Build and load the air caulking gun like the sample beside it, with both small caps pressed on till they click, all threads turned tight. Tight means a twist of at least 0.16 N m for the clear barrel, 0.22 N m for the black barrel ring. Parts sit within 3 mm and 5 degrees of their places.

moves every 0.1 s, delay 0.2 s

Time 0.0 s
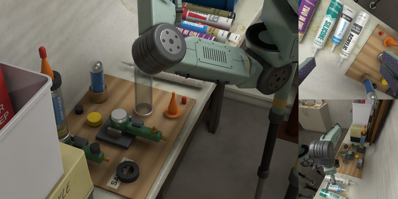C542 R517666525500600500510500400120e507640442

hold
B496503500
B486511500
B474521500
B465529500
B462531500
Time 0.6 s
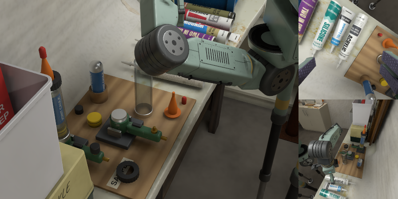C542 R522666522500600500510500401120e513640439

B467527500
B477518500
B491507500
hold
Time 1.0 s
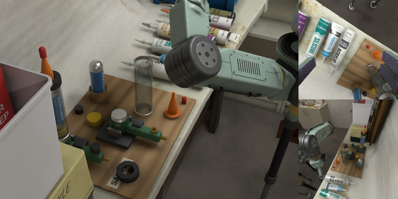C542 R538665511500600500510500400120e527640429

hold
hold
hold
hold
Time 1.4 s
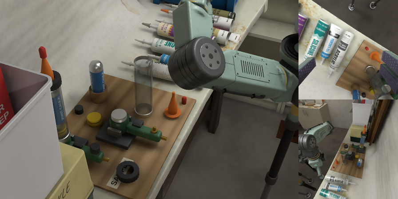C542 R537666512500600500510500401120e527640429

R498500500
R492497497500501500500
R483494493500503500460
R468495487500505500460e503504489
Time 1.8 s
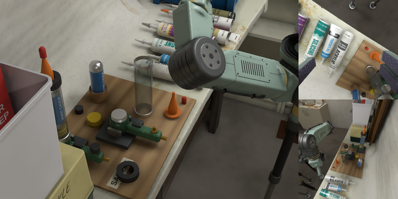C542 R536665511500600500509500400120e527640429

R457499483500507500460e506504484
R447503479500509500460e510500482
R441506477500511500460e509501484
R439506476500512501460e508498488
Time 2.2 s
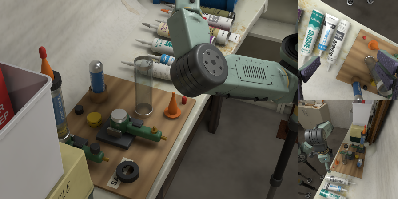C542 R520664505501600500500500400098e529642424

R438506475500513501460e501504494
R437506475500514501464e498505499
R437507476500515501500e498501503
R438506476500515502500e495501507
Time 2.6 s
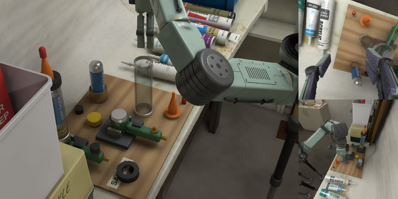C542 R494667494502600500481501402061e530643421

R439506476500515502500e490506512
R438510476500515502500e486510516
R441517478499514501500e486512518
R448529480499514501500e486517514
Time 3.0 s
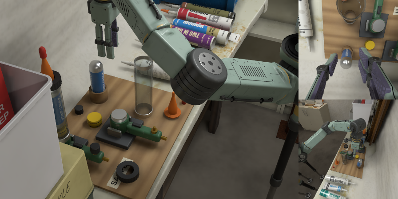C542 R469670484501600501461501408044e526645425

R459543485500513502500e487524506
R473554490500512502500e495522494
R487556496500510501500e500516489
R496550499499508501500e502515487
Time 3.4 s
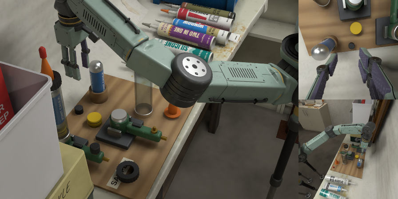C542 R452686477501600500445501417044e522654429

R499542501500506501500
R500531501500504501500
R500521500
R500510500500501500500
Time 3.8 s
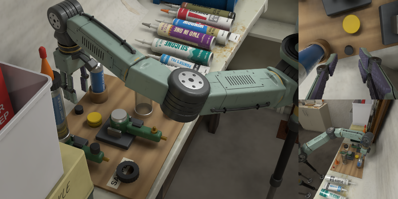C542 R451704477500600500437500422044e522660425

hold
hold
hold
R499506502
R498512503
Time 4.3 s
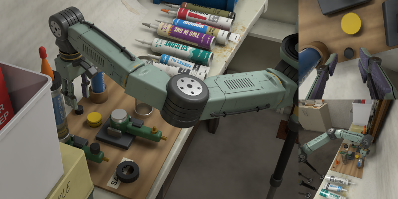C542 R451706477500600500437500423044e521662424

R498519503
R499520502500500501500
R500517501e501506496
R500512500
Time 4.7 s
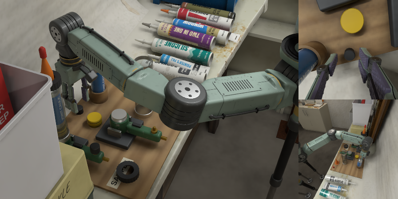C542 R450713478500600500437500423044e521666424

R500506500
R500502500
hold
hold
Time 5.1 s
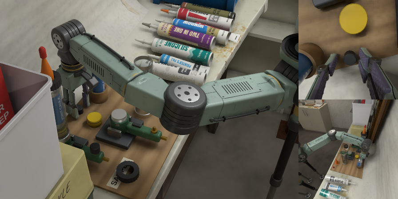C542 R450716478500600500437500423044e521667423

R500500500500500500460
R500500500500500500460
R500500500500500500460
R500500500500500500462
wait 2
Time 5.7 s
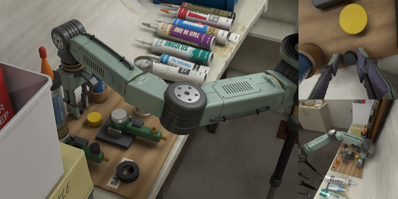C542 R450716478500600500437500423026e521667423

hold
hold
R500495500
R501486500
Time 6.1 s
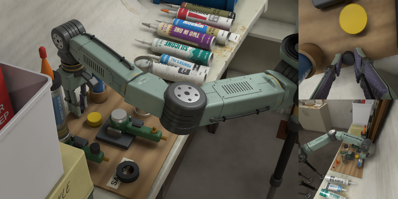C542 R450716478500600500437500423024e521667423

R505473497500499500500
R513462492500497500500e508481492
R526460485500495500500e516479480
R539465478501494499500e525481468
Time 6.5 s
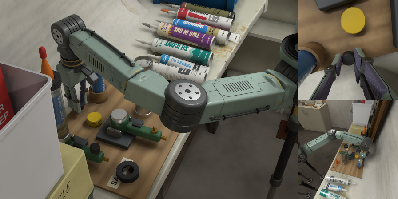C542 R451709477499600500437500422023e523662422

R549472472501493499500e532485460
R554478469500493499500e538489457
R556482469500493499500e540492459
R557484468500492498500e544493461
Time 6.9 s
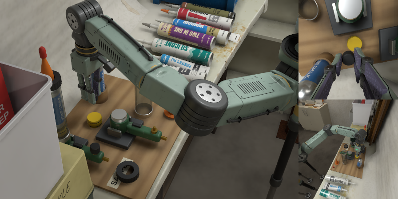C542 R468695468498600500445500417023e535655407

R556486468500492498500e549486465
R553489470500493498500e553481470
R546495474500495499500e547488476
R538504479500496499500e538500480
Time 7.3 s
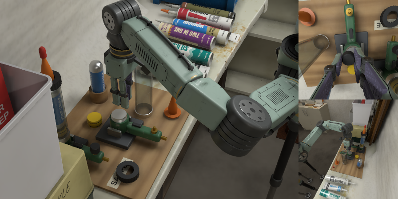C542 R491688455499600500454499411023e556650392

R526511485e525508485
R515515492e514508491
R506512497500499499500
R502507499
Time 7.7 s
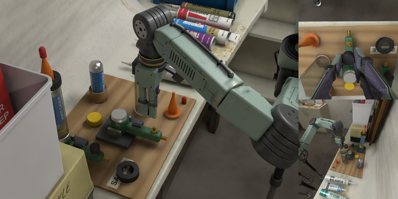C542 R505690447499600500458500409023e568651385

hold
hold
hold
R499503500
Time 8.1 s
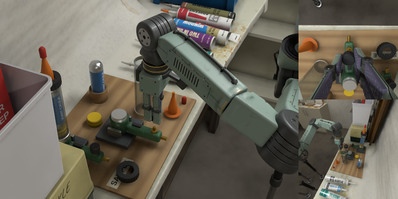C542 R506693447500600500459500409023e568652385

R498506499
R498510499
R499512500
R500514500
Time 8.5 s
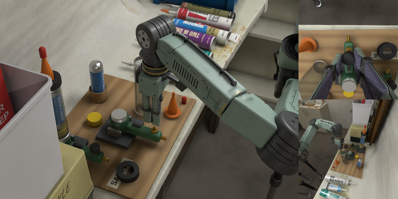C542 R505695447500600500459500409023e568653384

R500514500
R500512500
R500510500
R500508500
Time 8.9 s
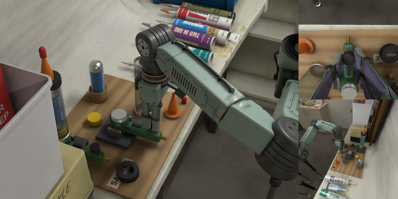C542 R505701447500600500459500409023e568656383

R500507500
hold
R500501500
hold
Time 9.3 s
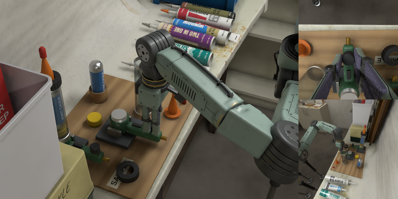C542 R505703447500600500459500409023e568658383

hold
R500503500
R499505500
R498508501
R496510501
R495511502
R494513502
Re499502500
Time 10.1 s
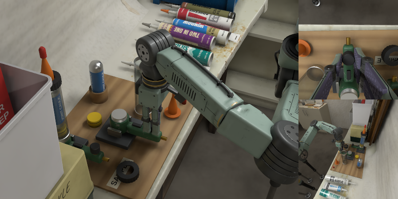C542 R505703447500600500459500409023e567658383

hold
hold
R497507501
R499502500
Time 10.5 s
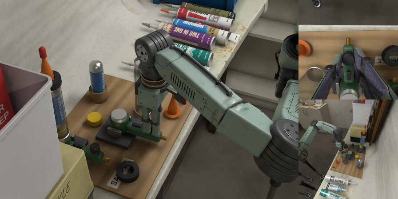C542 R505703447501600499459500409023e567657384

R500500500
R500498500
R499497500
hold
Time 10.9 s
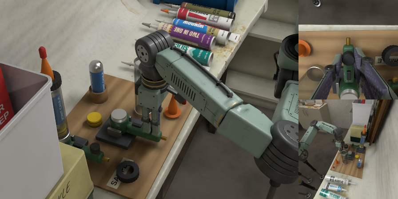C542 R505703447500600500459500409023e568657383

hold
R500497500500500501512
hold
hold
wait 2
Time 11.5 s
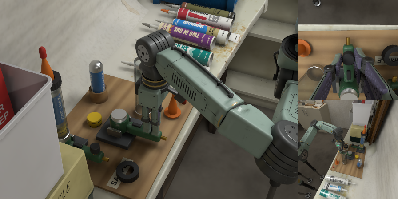C542 R505703447500600500459500409030e568657383

hold
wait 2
R500492500
R499482499
R494474492
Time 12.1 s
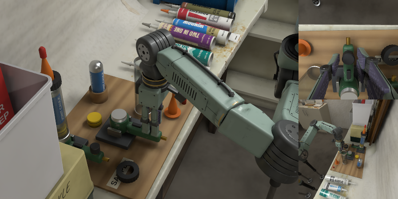C542 R505702447500600500459500409035e568657383

R488474481500500500540e502489503
R479487467e503499499
R473504457e503505497
R472516455e506499498
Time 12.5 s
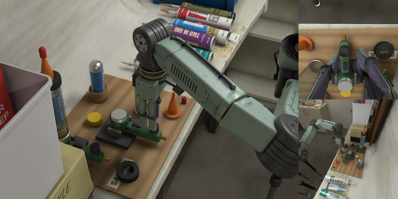C542 R502692441500600500459500409038e569654384

R475521459e504499499
R481523469e501506498
R486525478e499512497
R492522489e500510497
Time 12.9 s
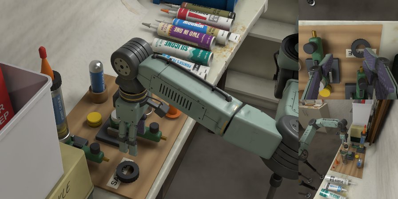C542 R491699424500600501459501409071e570655383

R497517496
R499509499
hold
hold
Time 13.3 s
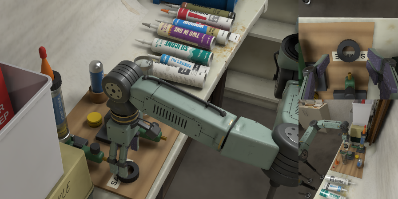C542 R488707420500600500459500409076e570659382

hold
R501506500
R501512500
R500518500500500499500
R500518500
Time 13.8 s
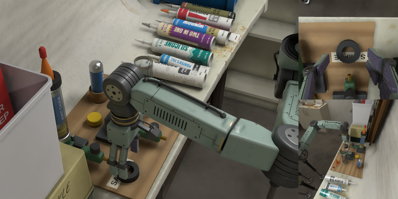C542 R489709420500600500459500409075e570660381

R500516500
R500511500
R500506500
hold
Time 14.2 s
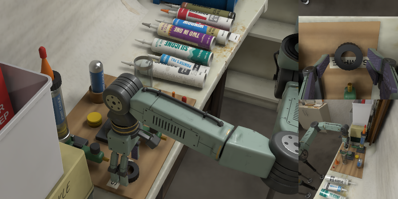C542 R488715419500600500459500409076e570664381

hold
hold
R500499500500500500479
hold
R500500500
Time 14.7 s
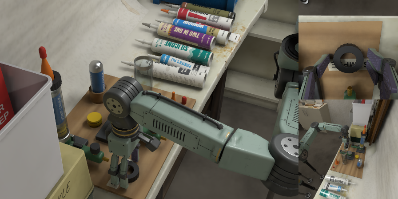C542 R489716420500600500459500409074e570664381

hold
hold
hold
R500495500
